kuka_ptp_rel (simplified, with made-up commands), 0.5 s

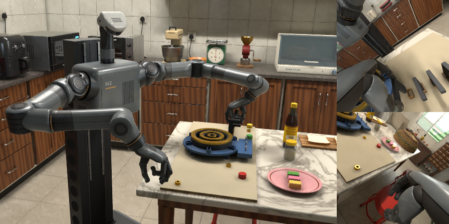R joints 32 78 -31 116 85 -56 -4, 564 -250 123, 0 -1 -100, 71 70 0, 30, tips 17 23 123, 26 70 125, 6 70 124, -13 40 66. L joints 45 85 -45 81 118 -114 -131, 443 491 116, 0 1 -100, 80 60 0, 31, tips 16 -14 124, 26 -79 125, 6 -45 63, -14 -42 56. Torso joints 559. Base. Camera 1270 -1042 681, -61 74 -29, 77 64 2

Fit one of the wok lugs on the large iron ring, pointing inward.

R: PTP_REL {A1 0.16, A2 -0.21, A3 -0.17, A4 -0.11, A5 -0.19, A6 -0.08, A7 0.08}
R: GRIP(30.7)
L: PTP_REL {A1 2.63, A2 9.75, A3 2.81, A4 18.06, A5 15.55, A6 7.82, A7 22.23}
L: GRIP(16.2)
